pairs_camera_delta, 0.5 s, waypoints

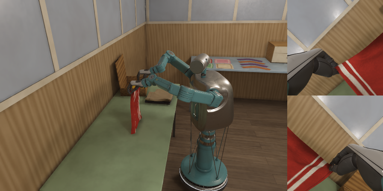R -41 -129 1840, -44 76 49, -87 -50 -1, 0, tips 16 38 124, 21 50 125, 4 46 125. L -99 -24 1622, -44 76 49, 87 50 1, 0, tips 13 -45 124, 22 -48 125, 7 -50 125. Base. Camera 1040, -3 -90 -43

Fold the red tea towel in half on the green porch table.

R: position x=+30 y=+33 z=+5 rotation rx=-1.1 ry=+1.5 rz=-3.3 thumb thumb_x=+5 thumb_y=+38 thumb_z=-20 index index_x=-3 index_y=-24 index_z=-14 middle middle_x=+2 middle_y=-12 middle_z=-8 | L: position x=+30 y=+34 z=+5 rotation rx=-0.8 ry=+1.4 rz=-2.8 thumb thumb_x=+7 thumb_y=-37 thumb_z=-21 index index_x=-4 index_y=+25 index_z=-14 middle middle_x=-2 middle_y=+13 middle_z=-7 | base forward=+0 left=+0 turn_left=+0.0
